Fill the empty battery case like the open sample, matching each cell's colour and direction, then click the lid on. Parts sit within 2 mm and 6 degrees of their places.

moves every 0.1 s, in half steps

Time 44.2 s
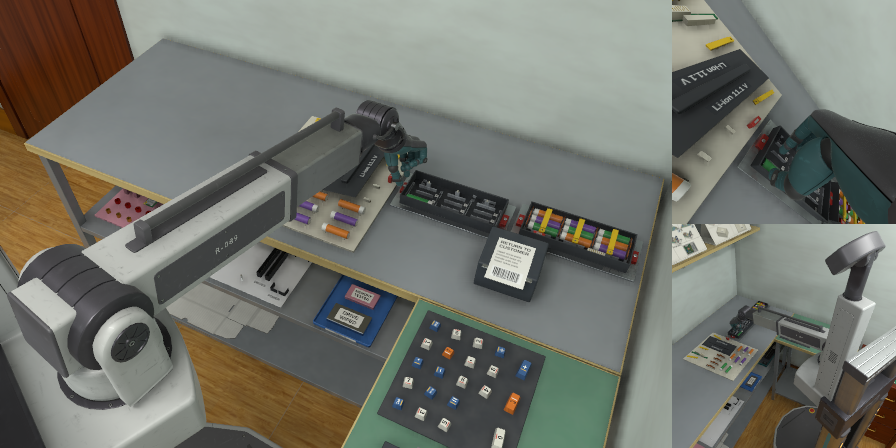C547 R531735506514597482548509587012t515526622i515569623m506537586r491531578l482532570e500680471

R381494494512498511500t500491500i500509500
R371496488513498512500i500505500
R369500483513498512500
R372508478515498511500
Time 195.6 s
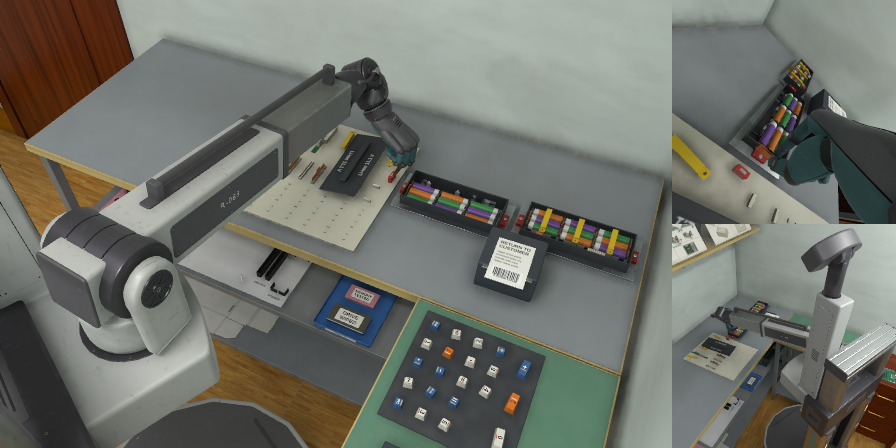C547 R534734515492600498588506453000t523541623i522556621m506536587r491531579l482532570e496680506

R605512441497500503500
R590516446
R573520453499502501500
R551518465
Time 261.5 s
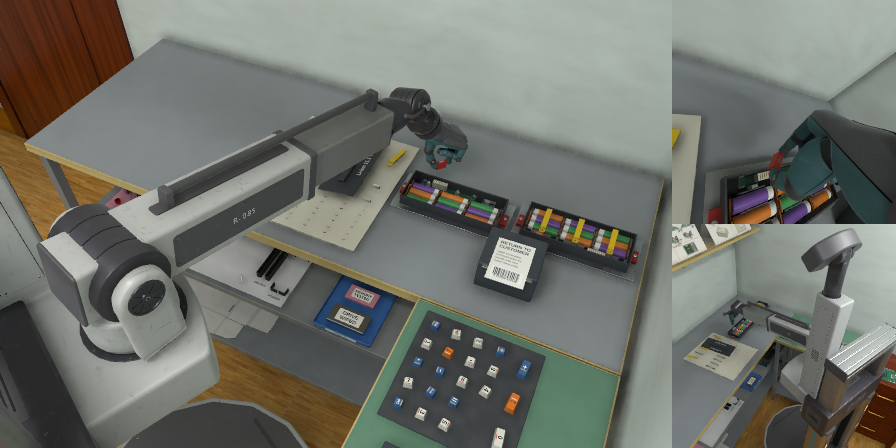C547 R559735518500600501595500532005t515528622i516565623m507533573r492529566l483530558e517681487

R583504459499562499500
R577506457499562499500
R569510454499560499500
R560514455499558499500
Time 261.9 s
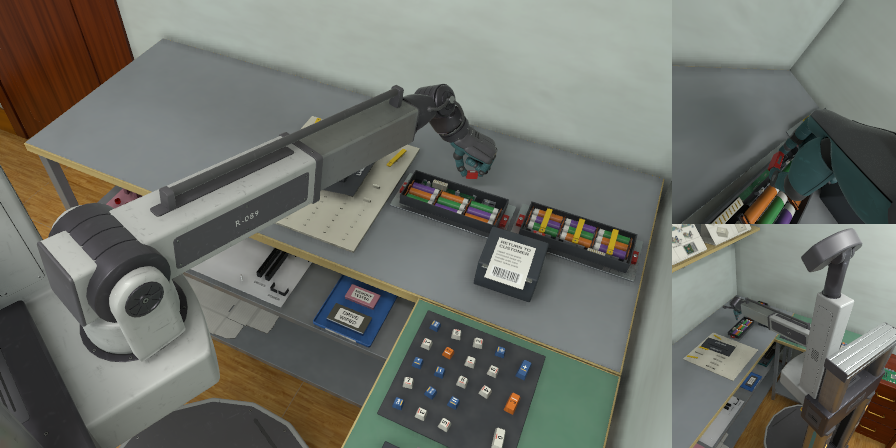C547 R575736509500600501599500488005t515528622i516565623m507533573r492529566l483530558e530683491

R548518460499550499500
R538520467499542499500
R524518476499530499500
R516514485497520500500
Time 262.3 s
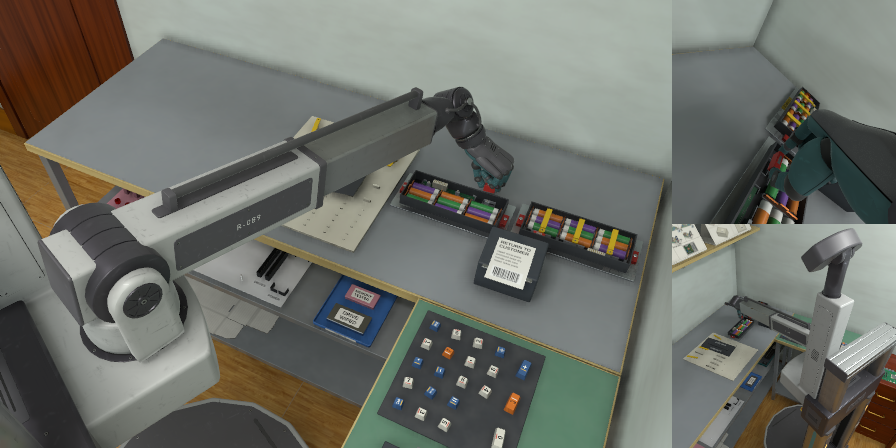C547 R583739502501600501591500458005t515528622i516565623m507533573r492529566l483530558e538686493

R508506491497510500500
hold
hold
hold
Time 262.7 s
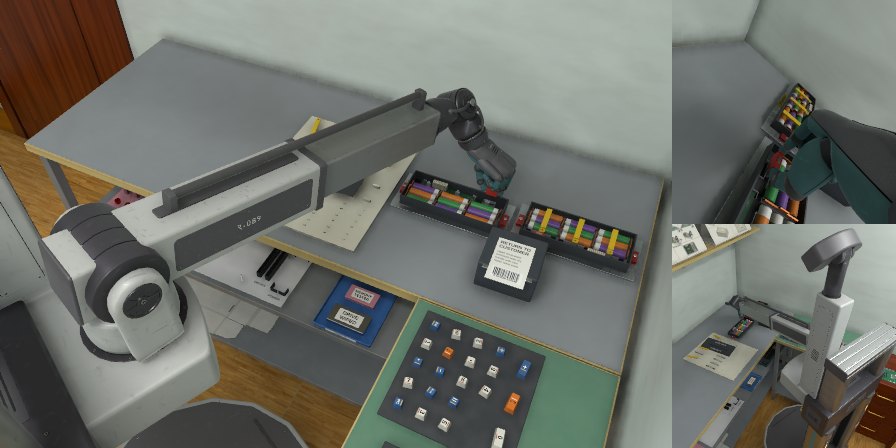C547 R584740501501600500589499454005t515528622i516565623m507533573r492529566l483530558e539687494

R500512500501502499500
R499522501
R499526501
R500524500t502507498r500501498
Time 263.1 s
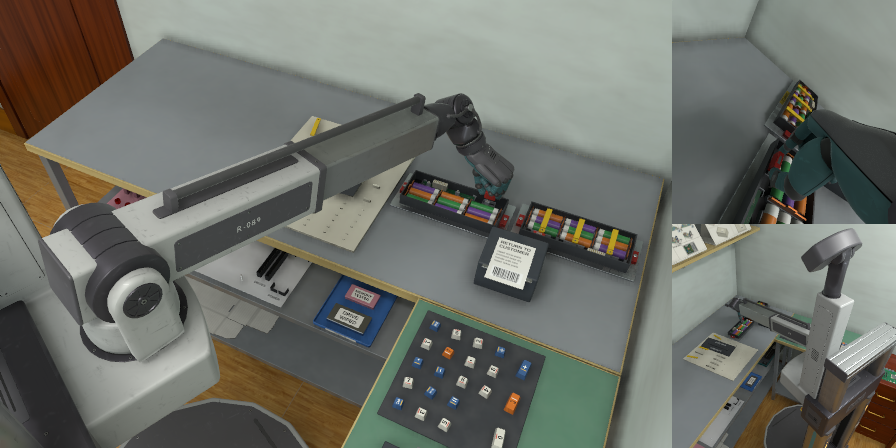C547 R584744501502600500588499453005t515528622i516565623m507533573r492529566l483530558e539690494

R501516499
R501506499500502500500
hold
hold
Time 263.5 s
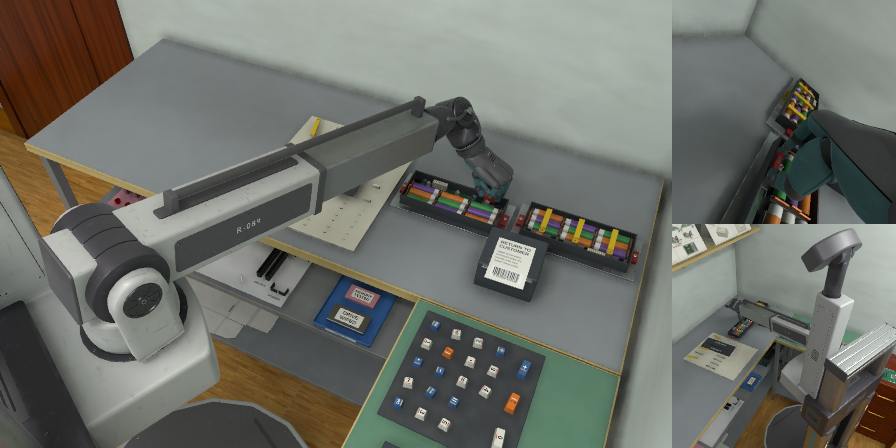C547 R584746501502600500588499452006t516528622i516565623m507533573r492529566l483531558e539692494

R501500499501498501500
R501502499501496501500
R501502499500496500500
R501504499500496500500
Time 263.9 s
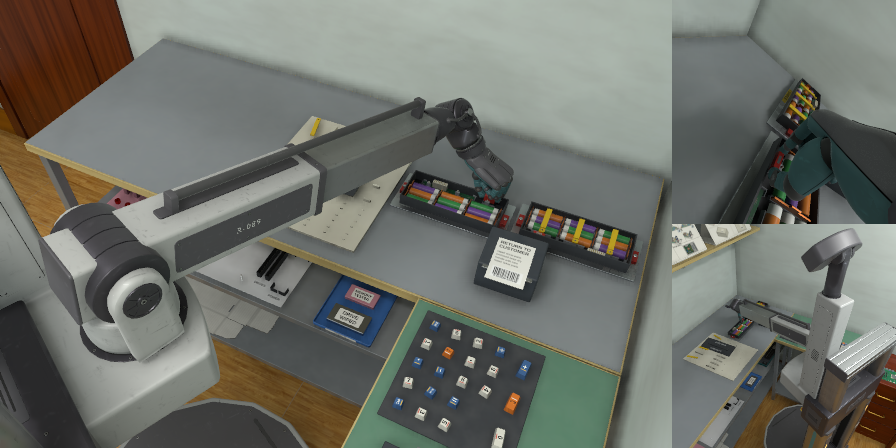C547 R584746501501600500589499454006t516528622i516565623m507533573r492529566l483530558e539692494

R500506500501496499500
R501508499
R501508499t500507498
R501510499
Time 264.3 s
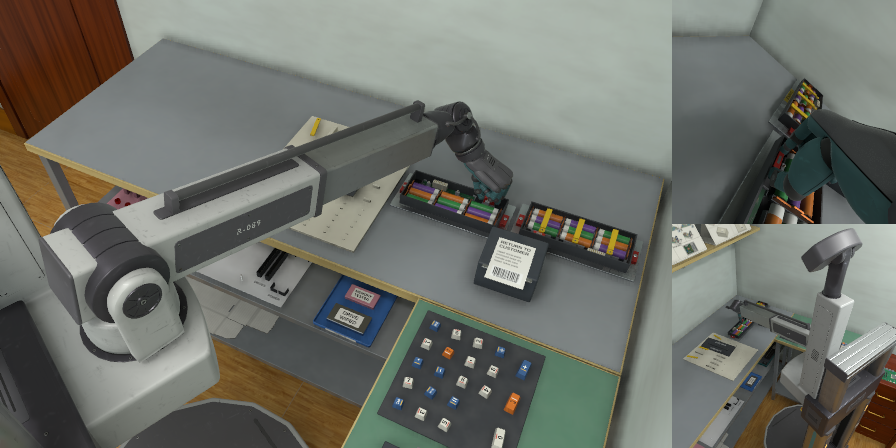C547 R584748501502600501590499456006t516528622i516565623m507533573r492529566l483530558e538694493

hold
R500502500
hold
hold
Rt500505499i501495499
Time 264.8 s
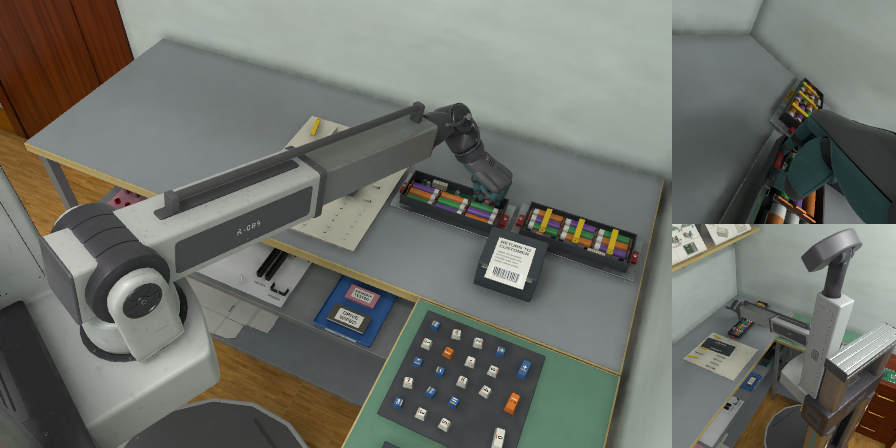C547 R584748501502600501590499456005t516528622i516565623m507533573r492529566l483530558e538694493

Rt500502500i500498500r500500499
Rt500499500i499500500r500500499l500500499
Ri500501500r499500500l499500500
Rt500499500r499500500l500500501
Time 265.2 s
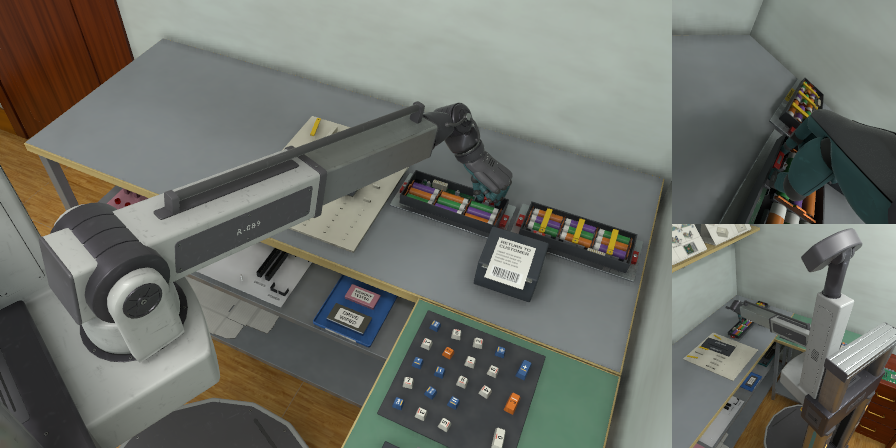C547 R584748501502600501590499456007t516527622i515566623m507532573r492529565l482530558e538694493

Rt500499500i500501500r500500501l501500501
Rt500497500i500503500r501500500l501500500
Rt500493500i500508500m500501503r500500503l501500503
Ri500508500m500502508l500501506
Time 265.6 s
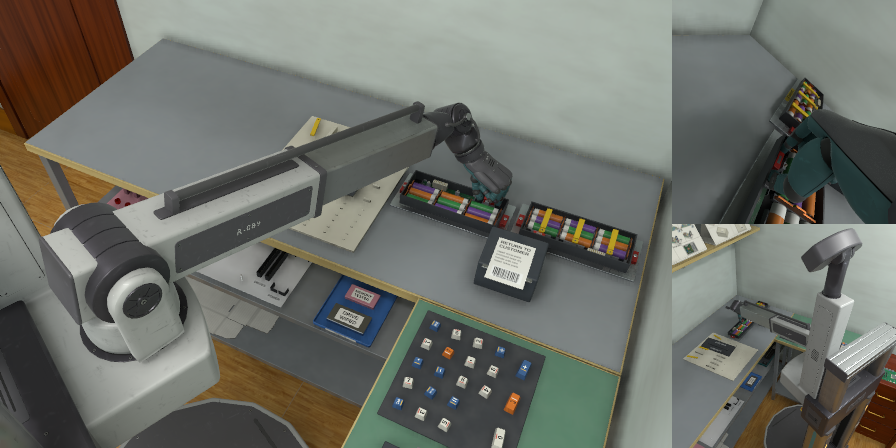C547 R584748501502600501590499456013t516524622i516570623m507533573r493529567l483530559e538694493

Rm500501506r499500503l500500505
Rt499499500m500501503r499500503l500502508
Rm500501503r499501503
Rm500501503r500501503
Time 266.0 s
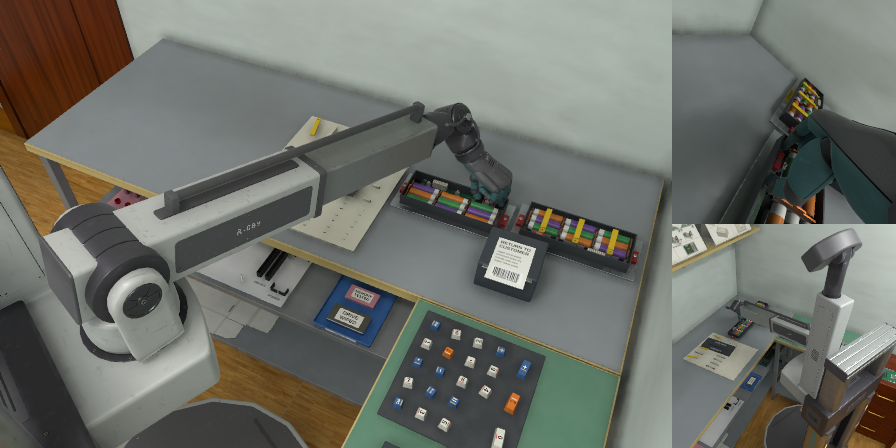C547 R584748501502600501590499456020t515520622i515575623m507534579r492530572l482531566e538694493

Rm500501503r500501503l500501504
Rm500501503r500501503l500501502
R500500500m500501503r500501503l500501502
R500498500m500501503
R500488500m500501503l501500501
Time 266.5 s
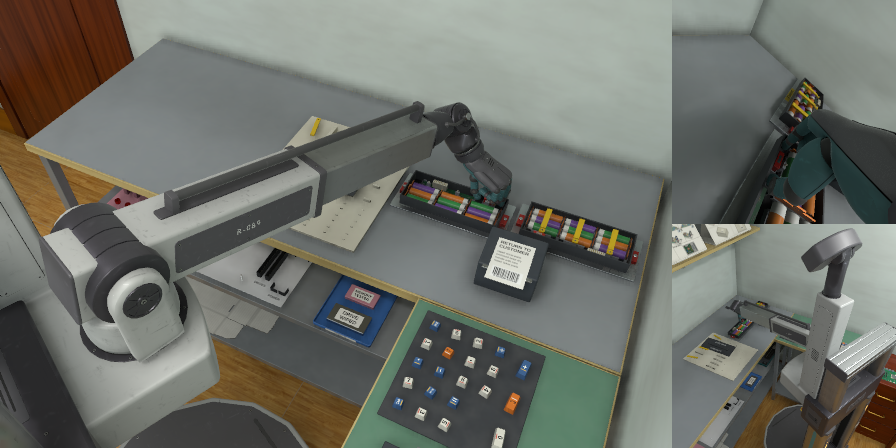C547 R584748501502600501590499456021t515520622i515576623m507536584r492532578l481533570e538694493

R501474499
R496462496
R490454493
R487460491
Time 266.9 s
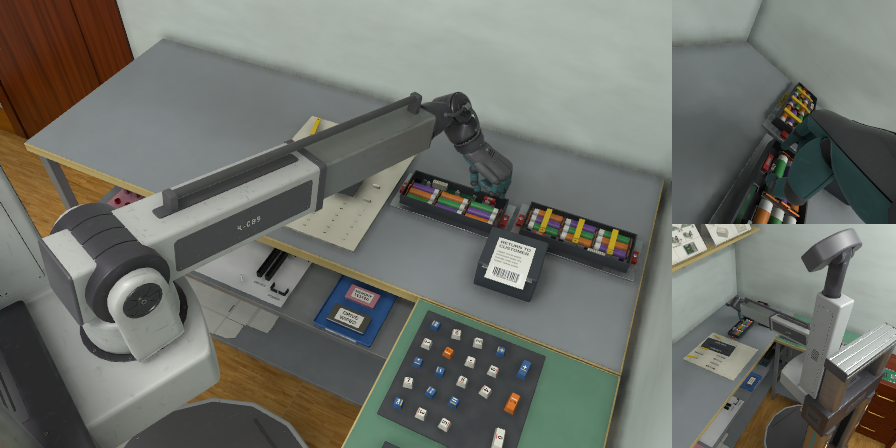C547 R582740500502600501590499456021t515520622i515576623m507536586r492532578l482532570e537688492

R487470491
R491486492
hold
hold
hold
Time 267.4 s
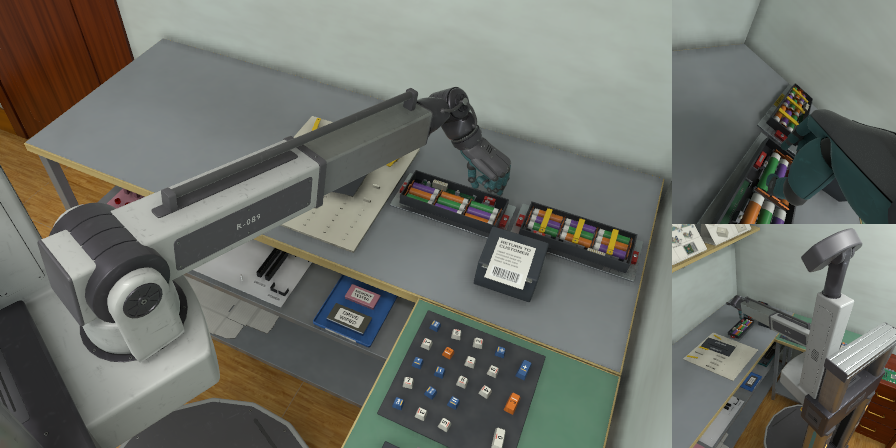C547 R580737499502600501590499456021t515520622i515576623m507536586r492532578l482532570e535684491

hold
R493498510501498501500t500502500
R484496523t500505500i499496500
R469492540500498500500
R456490554497496500500t500504500i500496500
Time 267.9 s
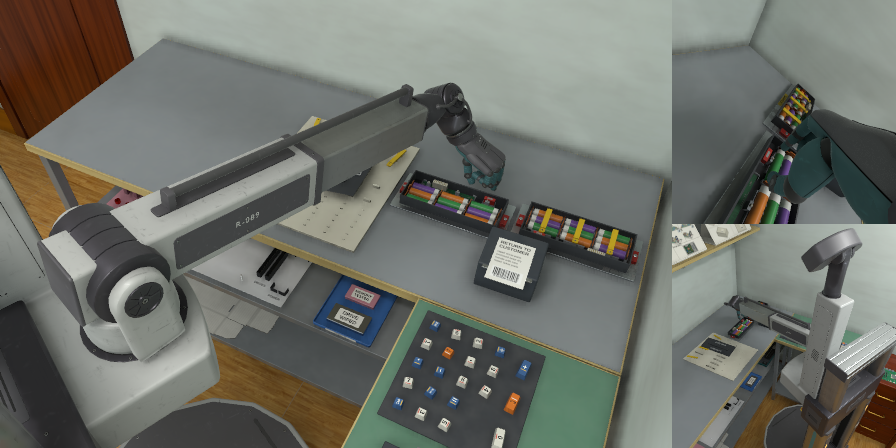C547 R577737504502600502590499457016t515524622i515573623m507536586r492532578l482532570e532684495

R440490572499494499500t500503500i500496500
R427492583500494500500r500499499
R418494587500494500500t500504499i500496500m500499497r500499496l501499497
R412498588500494500500t500501500i500499500m499500500r499500500l500500501
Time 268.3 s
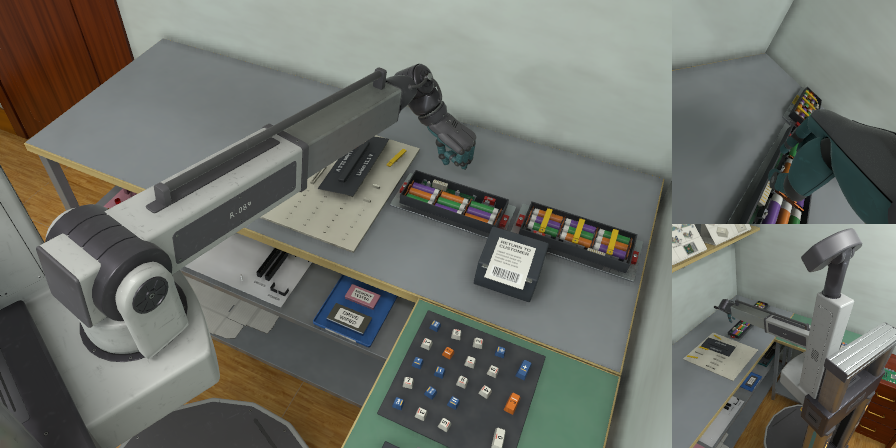C547 R562735521502600500592498461010t515527622i515569623m507536586r492531577l482532570e519682508

R409498585500494500500t500504499i501496499m500500499r500500499l501500500
R407500581500494500500t500499501i500501500m500501502r500500501l500501502
R404500578500494500500i500501500
R401500573499494501500m500500501
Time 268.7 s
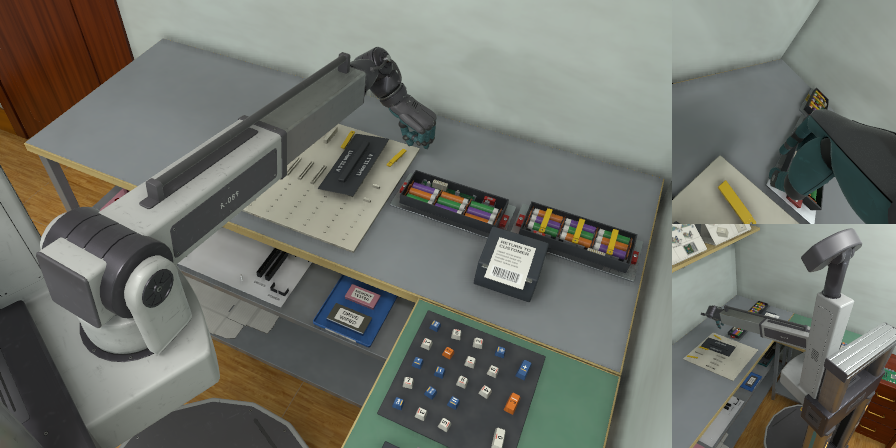C547 R542735538503600500593497465009t515528622i515568623m506537586r492531578l482532570e501683523

R398498570499492501500t500499500
R397498566500492500500
R395500561501494501500
R392500559501494501500
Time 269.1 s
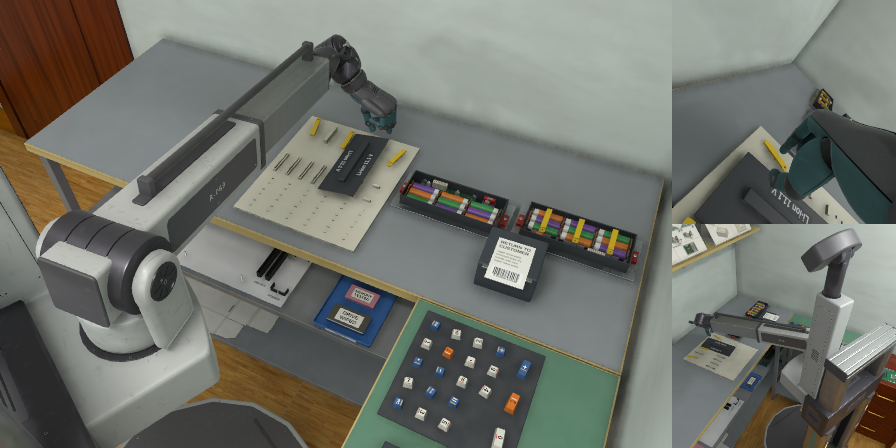C547 R520735553503600500595497469010t515527622i515568623m506536587r492531578l482532570e481683535

R389502556500494500500
R391504552500494500500
R390512546499494501500
R394520539499494501500
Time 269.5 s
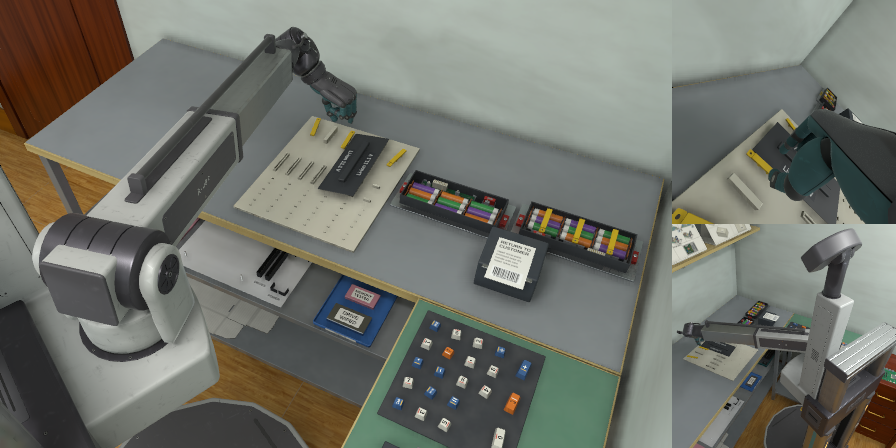C547 R496736564504600500596496473010t515527622i515568623m506536587r492531578l482532570e460684544

R409526531500494500500
R427528523
R448524515
R468516509500498503500
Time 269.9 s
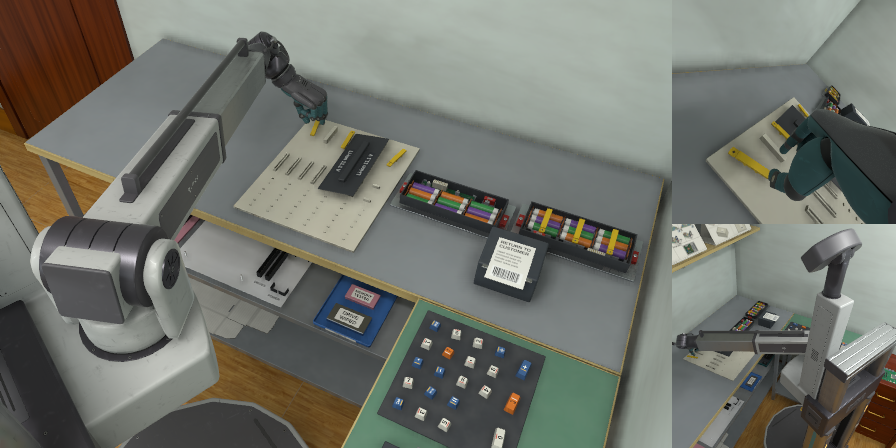C547 R479742569504600500597496476010t515527622i515568623m506536587r492531578l482532570e446689548

R485508505
hold
R503500500500500500500
hold
R503502500t500502500
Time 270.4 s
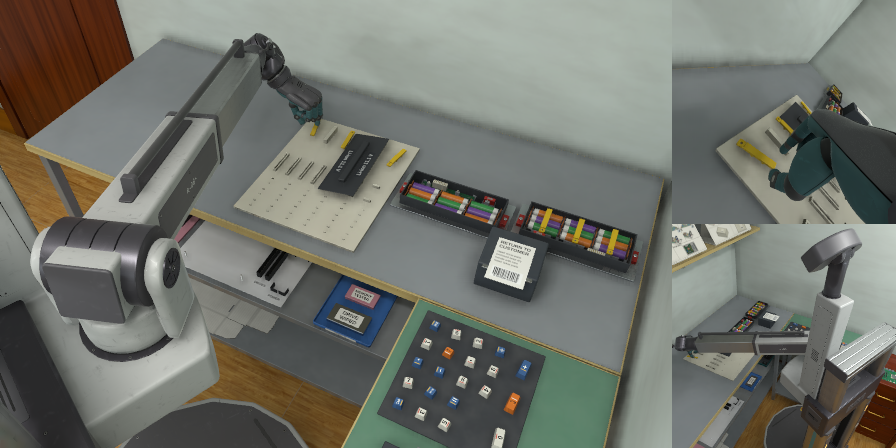C547 R477743570504600500597496477010t515527622i515568623m506536587r492531578l482532570e444690549

R506508503t500506500i500497500
R510516507501498499500
R513524509t500505500i500497500
R513528506503498500500t500505500i501496500
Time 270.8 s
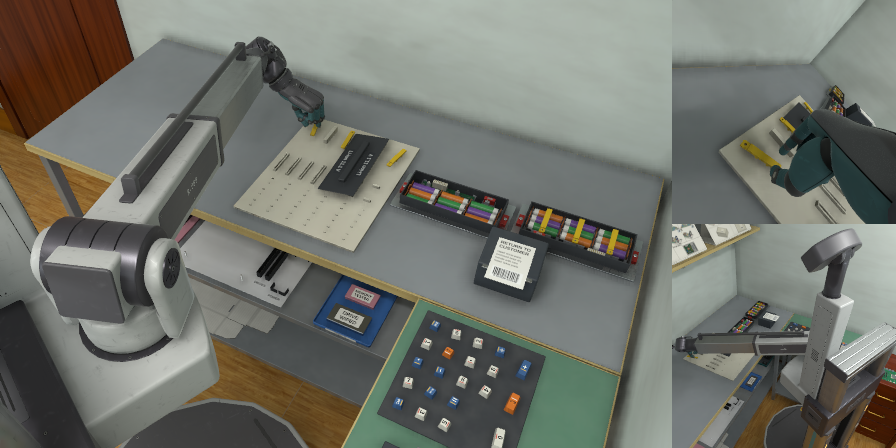C547 R478745571504600500597496478004t515532622i515565623m506536587r492531578l482532570e445693550

R509526502t500504500i501495499
R504520501t500504500i501495499
R501512501t500504500
Rt500500499i499507501
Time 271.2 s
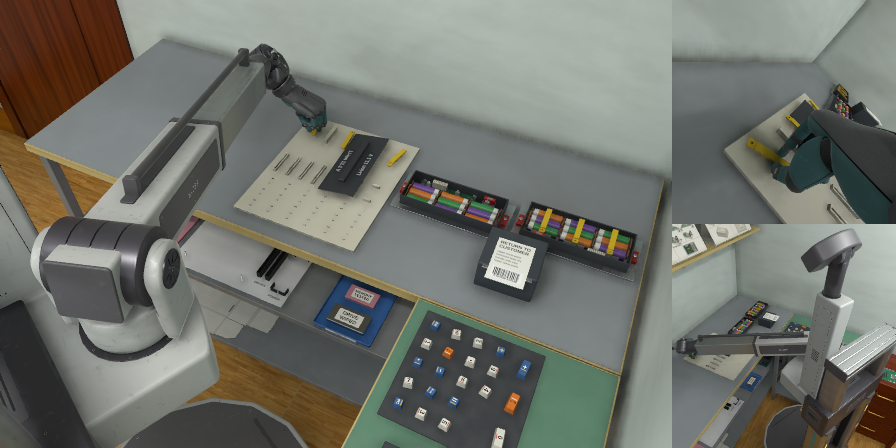C547 R479750572504600501597496478000t515536622i516561622m506536587r492531578l482532570e446697550

Rt500504498i499502500m500499498r500500498l501500499
R501500499m500498496r500499496l501499496
Rt500503499m500498496r500499496
Ri500499500m500498496r500499496l501499496
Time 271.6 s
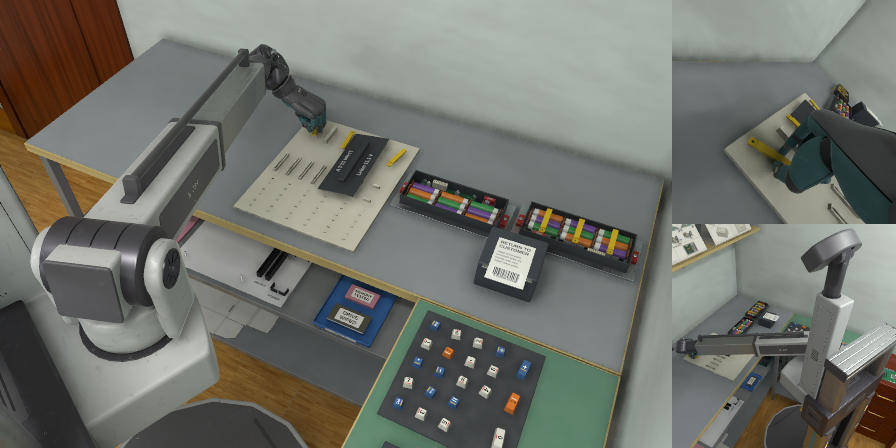C547 R479751572504600501597496478000t515538621i516564622m506535584r492531576l482532568e446697550

Rm500499496r500499496
Rl501500498
Rm500499497r500500497
hold
hold
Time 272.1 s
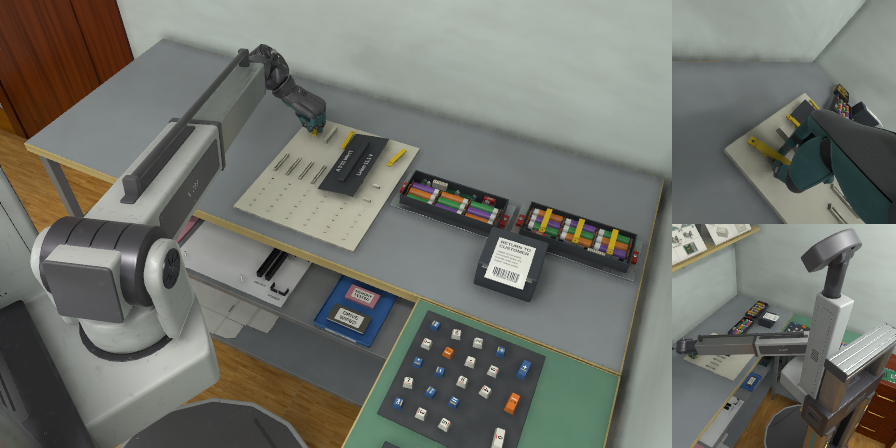C547 R479750572504600501597496478000t515539621i516564622m507534579r492530571l483531564e446697550

Rm500500499
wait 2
R501496499l501500500
R501490499
R504476498
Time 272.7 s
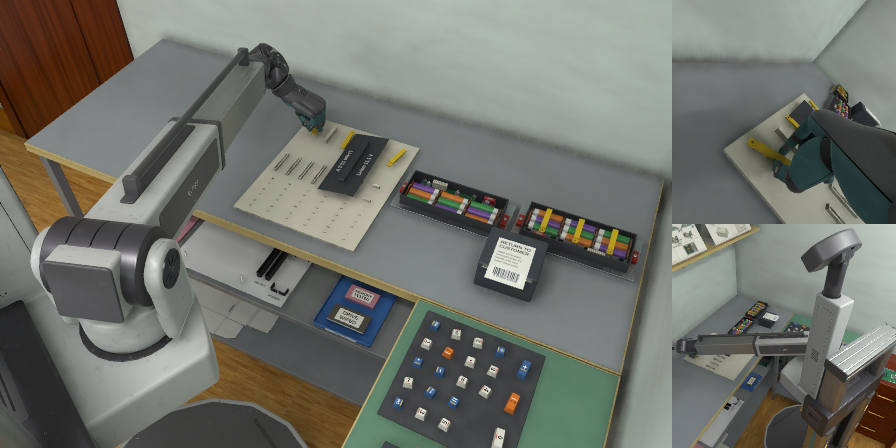C547 R479749572504600501597496478000t515539621i516564622m507534579r492530571l483531563e445696550

R508464497
R526456486500502500500
R548452471500504500500
R571454451500506500500
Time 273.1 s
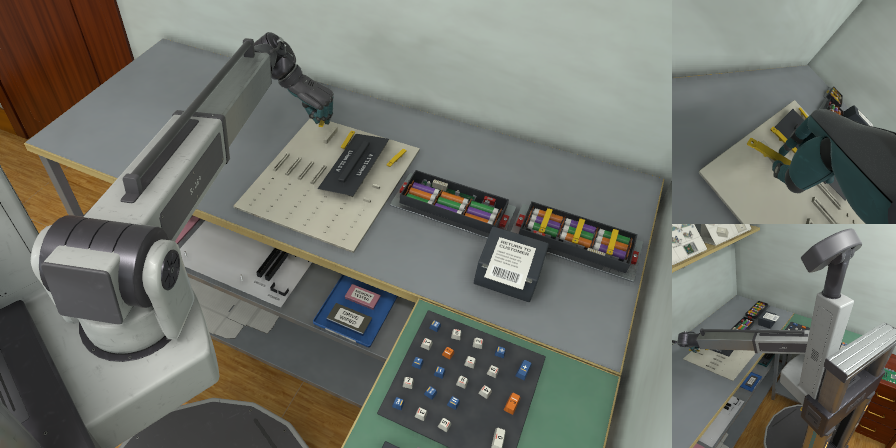C547 R484741569504600501597496477000t515539621i516564622m507534579r492530571l483531563e450689547

R588458439500508500500
R594472429499510501500
R596484425499510501500
R594492421499510499500
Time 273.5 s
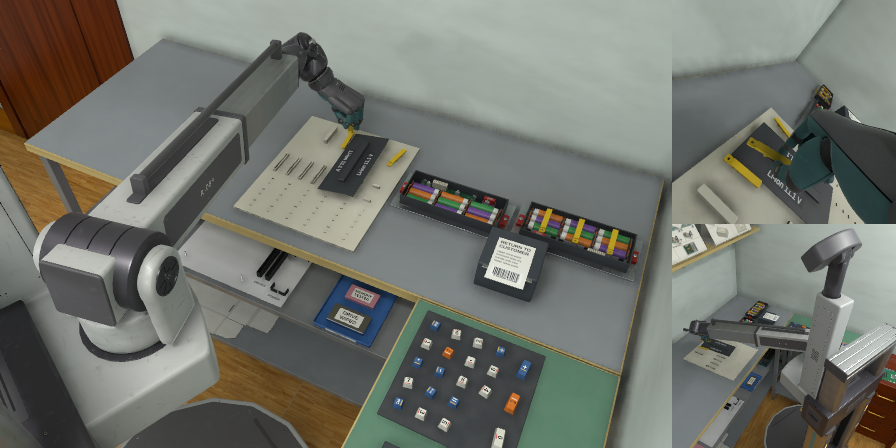C547 R506735553503600500595497470000t515539621i516564622m507534579r492530571l483531563e467683535

R591496418499510499500
R589500414499510501500
R587500411499510501500t500501500
R582500407499510499500
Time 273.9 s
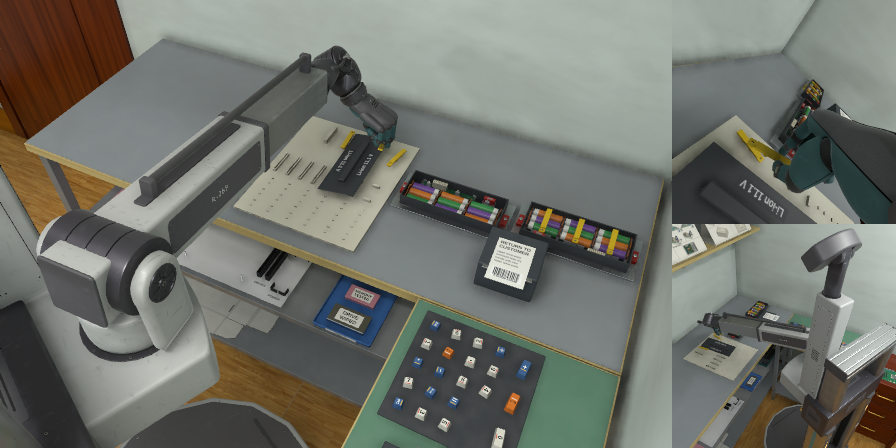C547 R524734535503600499593497463000t515539621i516564622m507534579r492530571l483531563e483682521

R578504406499508499500
R572512403499508501500
R565520408499510501500
R554524420499510499500
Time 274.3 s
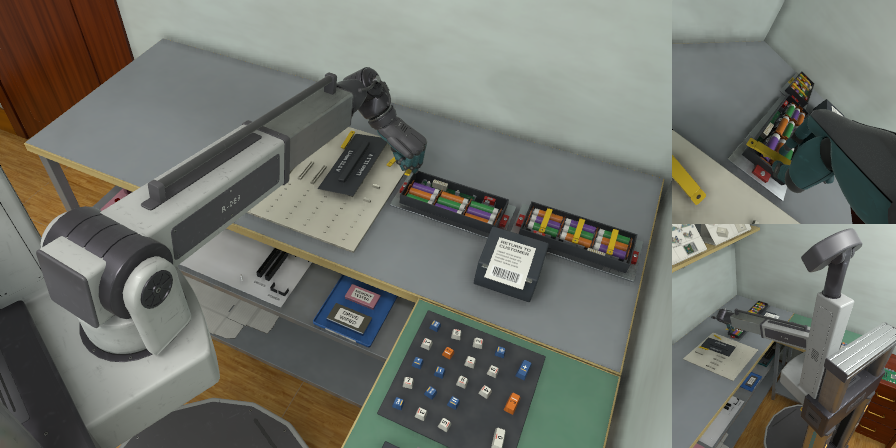C547 R538738515502600499590498457000t515539621i516564622m507534579r492530571l483531563e496684505

R541524434499506499500
R529522453500504500500
R520516469
R511508485
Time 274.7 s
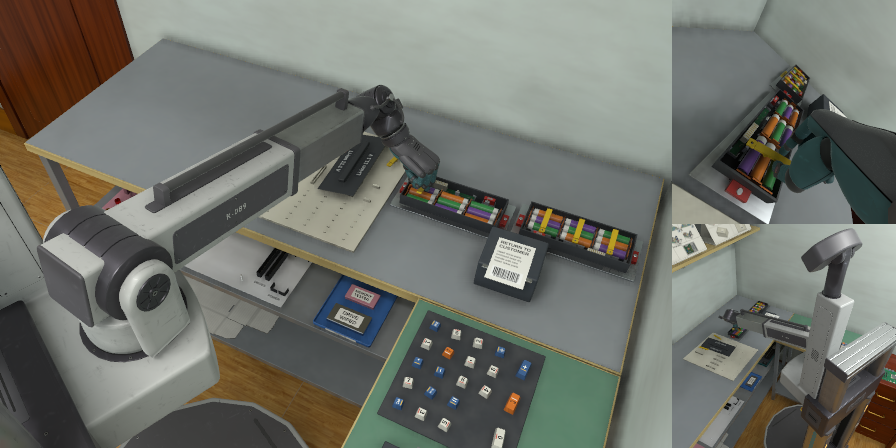C547 R544742506502600499589497455000t515539621i516564622m507534579r492530571l483531563e502688496

hold
R501500499
hold
R501500499500502500500
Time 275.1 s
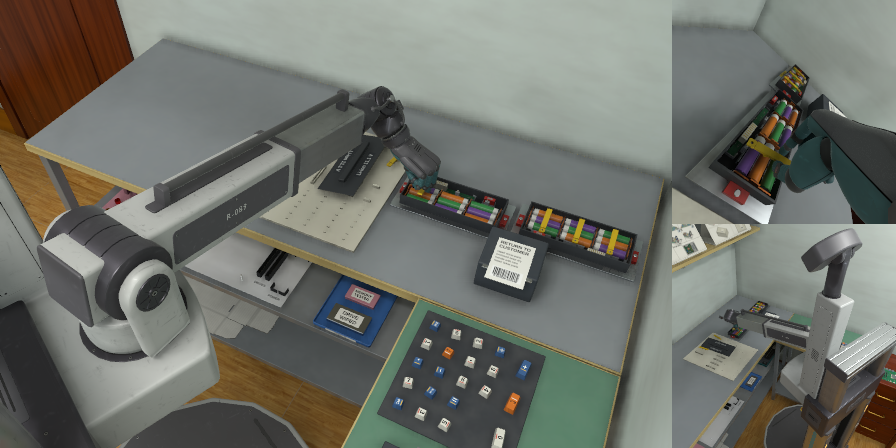C547 R544742505502600498589497455000t515539621i516564622m507534579r492530571l483531563e502688496

R501504501500506497500
R500510503501508496500
R499514501503508497500
R500514500503508497500
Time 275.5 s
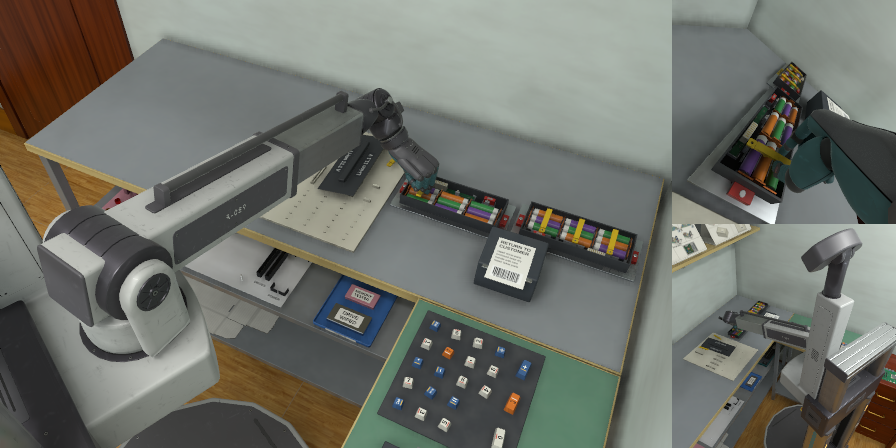C547 R544744506505600500586496450000t515539621i516564622m507534579r492530571l483531563e501690497

R501510499
R503506497
R503506497
R504506498
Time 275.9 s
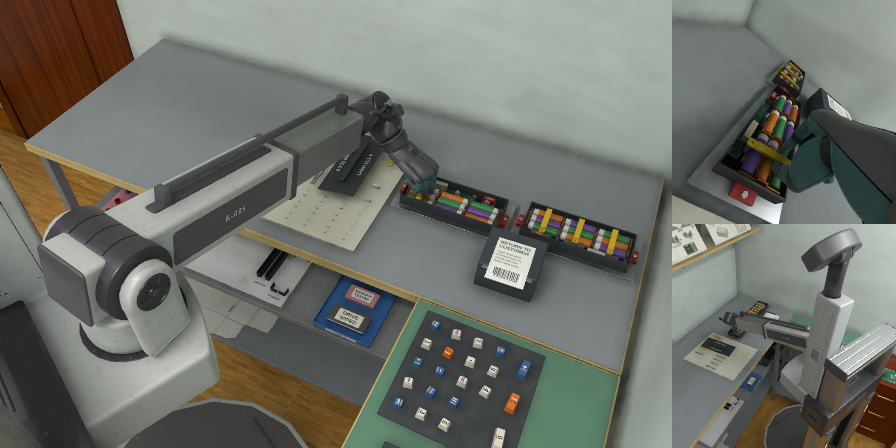C547 R544745506505600500586495449000t515539621i516564622m507534579r492530571l483531563e501692497

R503506500
hold
R500504500
R501502499
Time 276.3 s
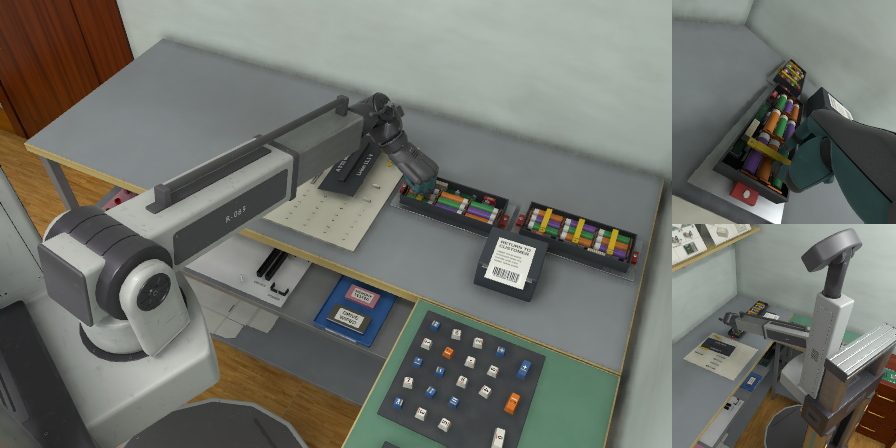C547 R544746506505600500586495449000t515539621i516564622m507534579r492530571l483531563e501693497

hold
hold
hold
Rt500501500i500499500
Rt500499500i500501500r500501500l499500500
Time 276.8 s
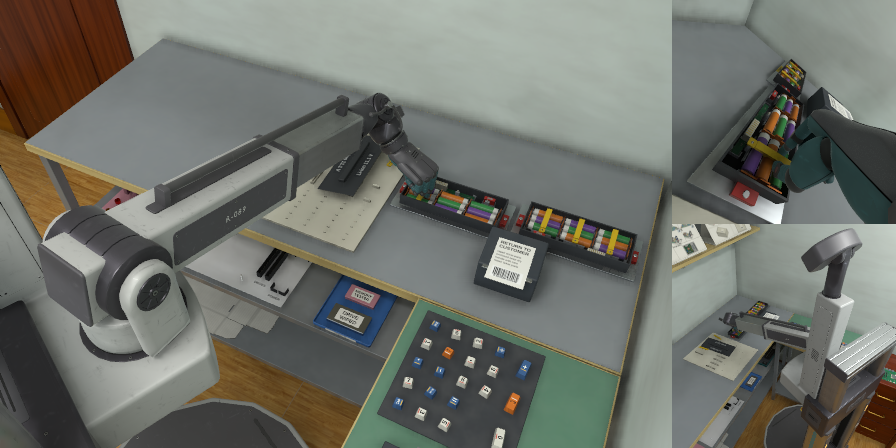C547 R544746506505600500586495449000t515538621i515564622m507534579r492530571l483531563e501693497

Rr500501500l499500500
Rt500499500i500501500r500499500l501500500
Rt500496500i500503500m500500501r500499501l501500501
Rt500491500i500505500m500501505r499500503l500501502
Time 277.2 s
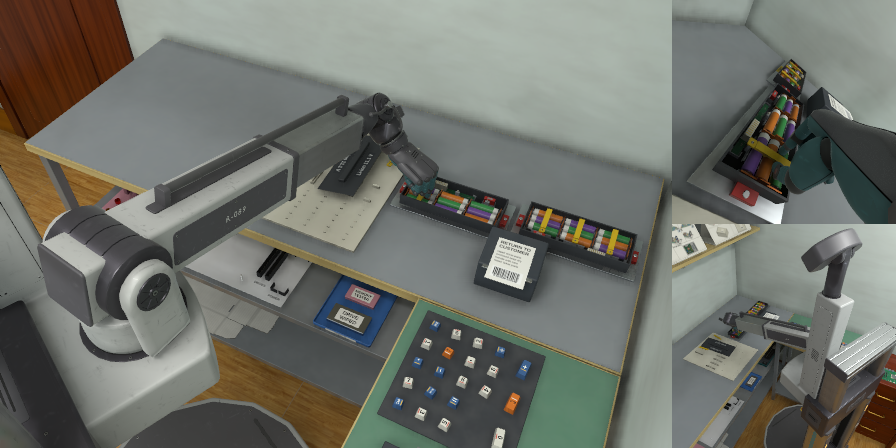C547 R544746506505600500586495449000t515536621i515566623m507534579r492530572l483531564e501693497

Rt500491500l500501504
Rm500501504r500501503l500501504
Rm500501503r500501503
R501498499i499499500l500501502
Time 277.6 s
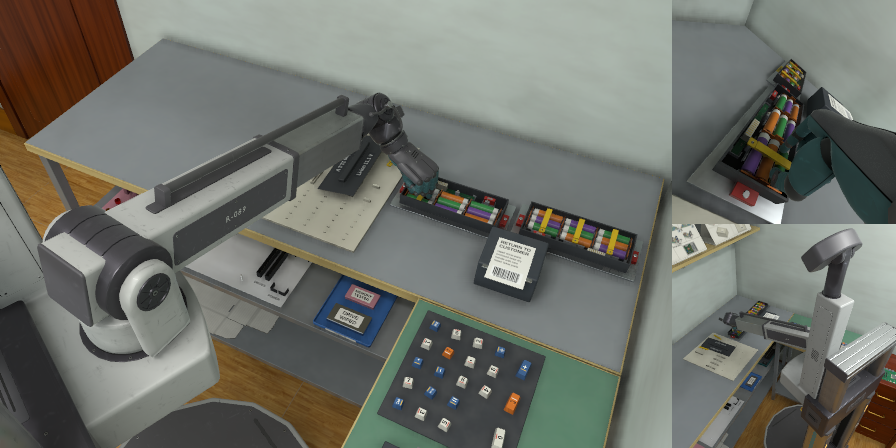C547 R544746506505600500586495449009t515528621i516570623m507535584r492531576l482532567e501693497

R501490499i499498500m500501502l500500502
R500480500i500498500r500500501l500500502
R493470496i500499500
R488466492l500500502
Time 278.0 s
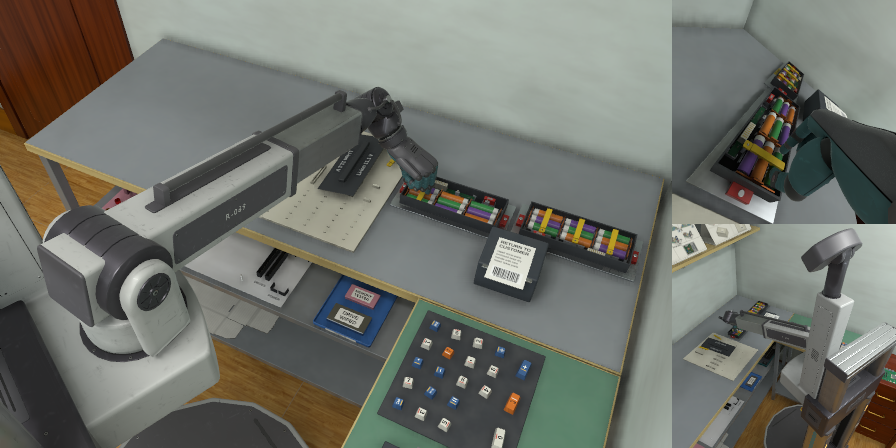C547 R543742505505600500586495449009t515528621i515568623m507536586r492531578l482532569e500689497

R487470491
R490478493
R493490496
hold
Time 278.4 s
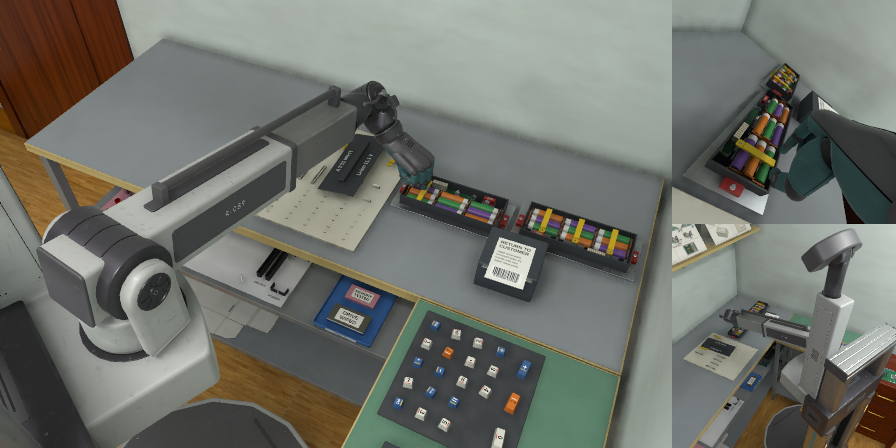C547 R540738504505600500586495449009t515528621i515568623m507536586r492531578l482532570e498685495

R501500499
hold
R501500501
R496498510
R490494520500498500500
R479490538
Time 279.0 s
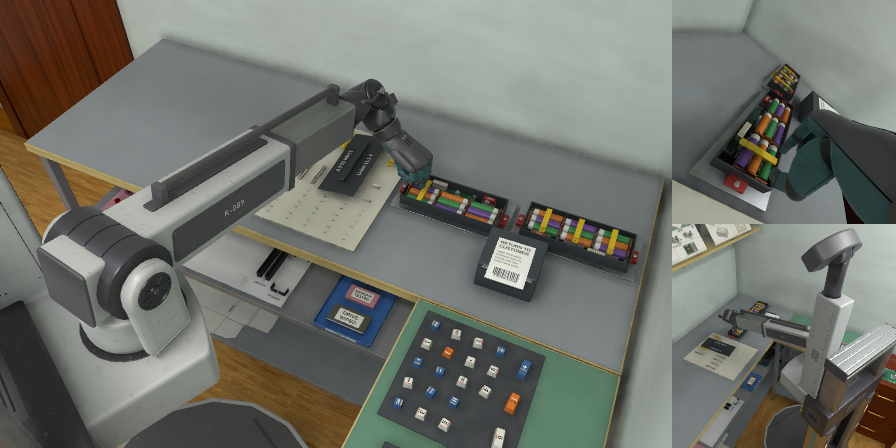C547 R539737507505600500586495449009t515528621i515568623m507536586r492531578l482532570e497685497

R469488555500496500500
R457488571500494500500
R446490583500492503500
R436494591500492503500
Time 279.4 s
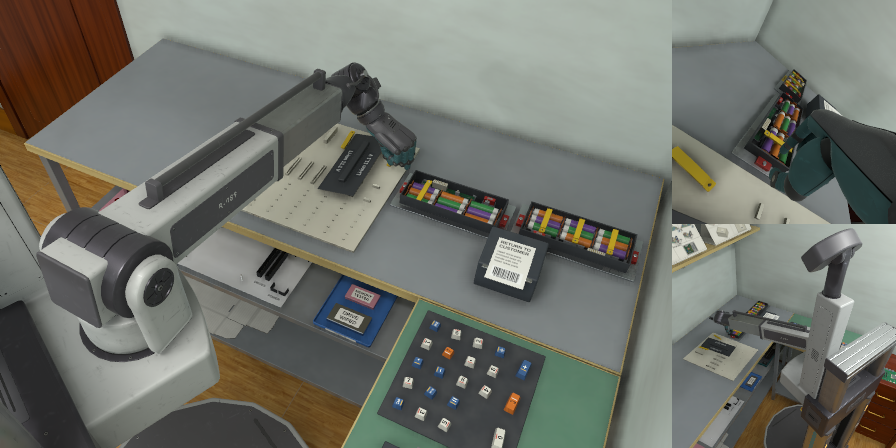C547 R530735521505600500588495452009t515528621i515568623m507536586r492531578l482532570e489683509

R431498591500492500500
R425502588500492500500
R422506586500492503500
R423516581500494503500
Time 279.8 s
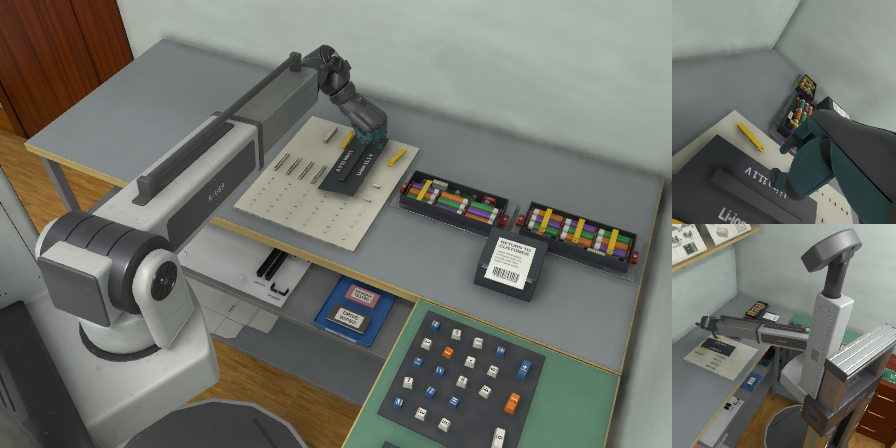C547 R514735540505600499590495457009t515528621i515568623m507536586r492531578l482532570e476683526

R426524576501494501500
R435530560501494501500
R448528545
R465522530501496501500
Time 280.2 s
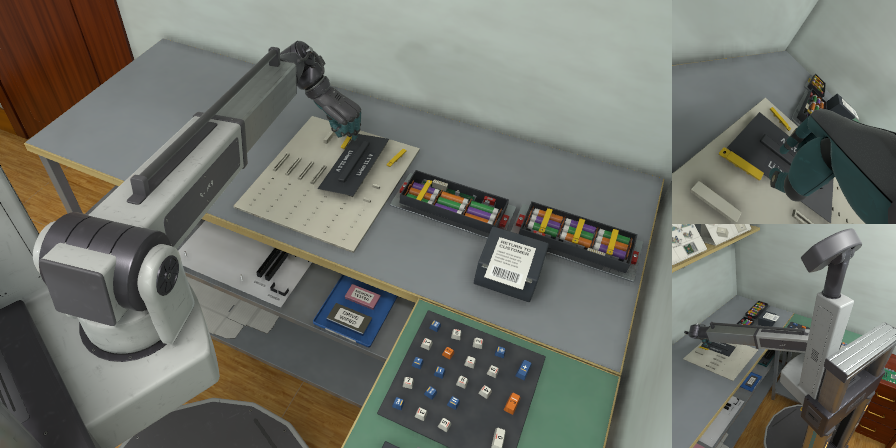C547 R500741553505600500592496461009t515528621i515568623m507536586r492531578l482532570e464688537

R477516519
R490508508
hold
hold
hold
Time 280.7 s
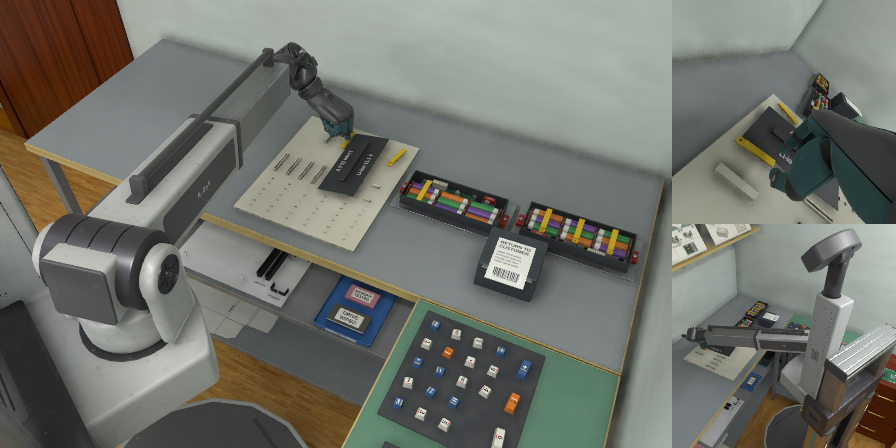C547 R497743556504600500592496462009t515528621i515568623m507536586r492531578l482532570e461690539

R509506505t500502500i500499500
R516516509499500501500t500504501i500498500
R517524511i500497500
R516528509t500504500i500497499
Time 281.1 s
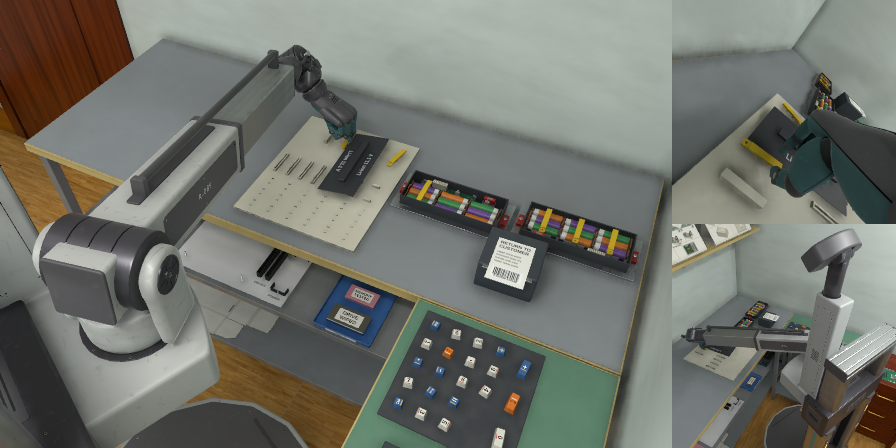C547 R499746557504600499592496462005t515531622i515566623m507536586r492531578l482532570e463693541

R513526506t500505500i501496500
R509520502t500505500i500498500
R504512498t500504500i500501500
Rt500504500i500499500
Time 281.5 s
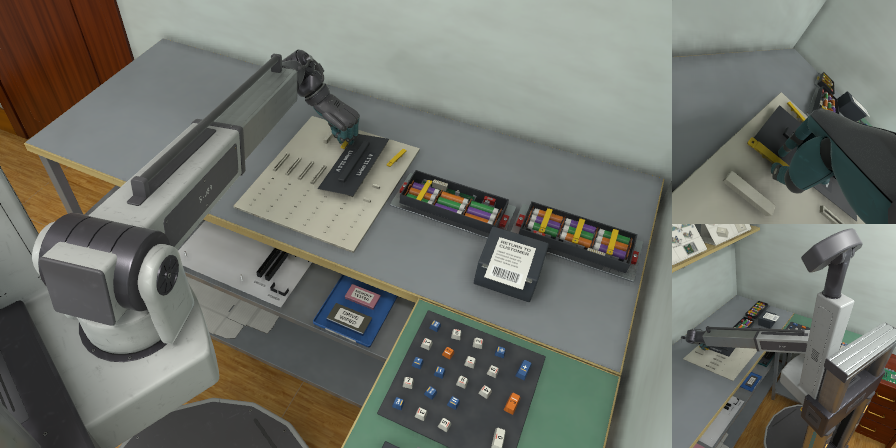C547 R500750558504600500592496462000t515536622i516562622m507536586r492531578l482532570e465696542

Rt500499500
Ri500501500
Ri500498500
Ri501496499
Ri500497500
Rt500501500
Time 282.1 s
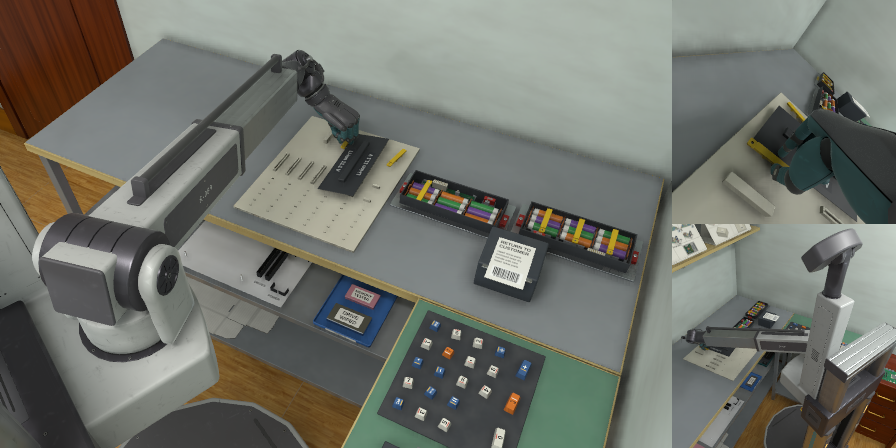C547 R501750558505600500592496462000t515534622i516561622m507536586r492531578l482532570e465696542

Ri500501500
Ri500498500
Ri501495499
Ri501495499
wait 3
Ri500501500
Rt500506498i500497499m500500499r500500499l501500499
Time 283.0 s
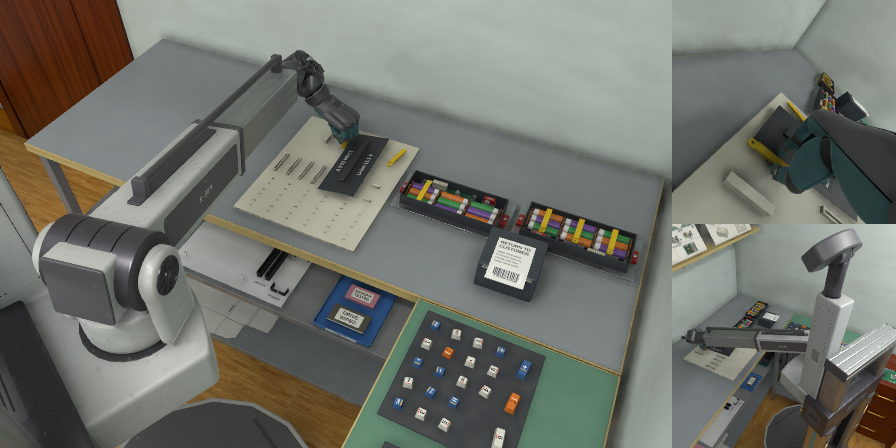C547 R501750558504600500592496462000t515535623i516559622m507536586r492531578l482532570e465696542

Rm500499496r500499496l501500497
Rm500498496
Rm500498496r500499496l501500497
R501504499m500499496r500499496l501500497
